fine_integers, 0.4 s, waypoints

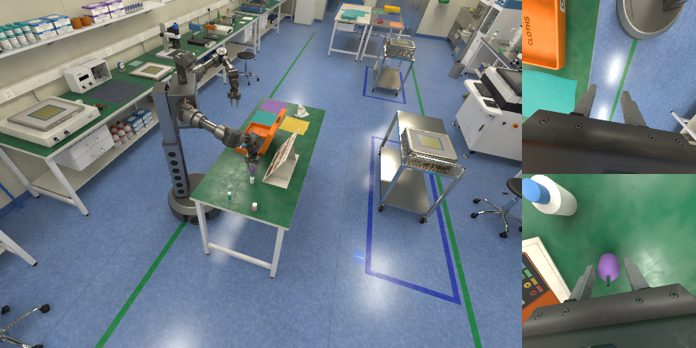R 509 -376 38, 0 0 -100, -88 47 0, 51. L 430 299 203, 1 0 -100, -88 47 0, 44. Base. Camera 287 -1807 1377, 15 71 -69, 99 -15 5
50900,-37594,3752,16160,-26938,3,5147,43005,29931,20263,-16148,26894,-37,4442,0,0,0

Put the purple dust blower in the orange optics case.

50908,-37577,3724,16061,-27010,-16,4330,43046,29990,20290,-16013,27008,-50,4442,28,-2,8
